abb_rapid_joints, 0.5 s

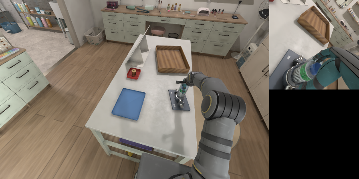R joints 4 46 6 75 -12 24 10, 654 6 938, -4 -1 -100, 100 -3 -4, 67, tips 12 0 105, 18 79 106, 3 79 105. Torso joints 584. Base. Head 16 48. Camera 16 181 1554, 64 18 -74, 27 -96 0
MoveAbsJ [4.0,46.2,5.7,75.2,-12.0,24.4,9.9], vmax, fine, tool0;
g_MoveTo 66.6;
Set_thumb [12.4,-0.4,104.5];
Set_index [17.5,79.1,105.6];
Set_middle [3.0,78.5,105.4];
Set_torso [583.8];
Set_base [0.0,0.0,0.0];
Set_head [16.0,48.0];

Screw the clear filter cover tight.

MoveAbsJ [25.6,71.0,46.7,40.7,-10.1,60.9,-66.8], vmax, fine, tool0;
g_MoveTo 59.3;
Set_thumb [12.4,2.2,104.5];
Set_index [17.5,77.1,105.6];
Set_middle [3.0,75.5,105.4];
Set_base [0.1,0.1,0.0];
